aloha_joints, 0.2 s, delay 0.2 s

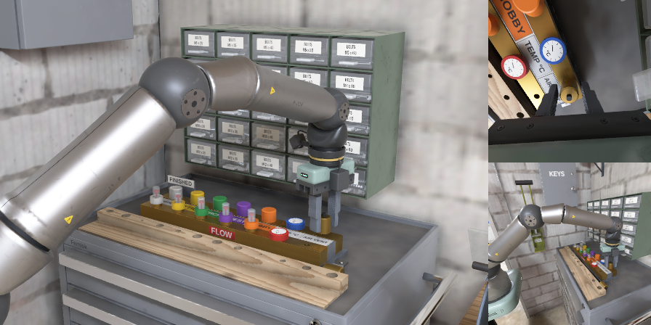R joints 24 48 15 61 -11 73 -83, 670 -193 53, 0 0 -100, 95 -31 0, 37. Torso joints 537. Camera -329 -656 493, 81 52 -28, 54 -84 0
[0.425, 0.831, 0.254, 1.063, -0.198, 1.266, -1.444, 0.34, 0.537]

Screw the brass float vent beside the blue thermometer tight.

[0.512, 0.854, 0.435, 1.064, -0.337, 1.285, -2.270, 0.34, 0.537]
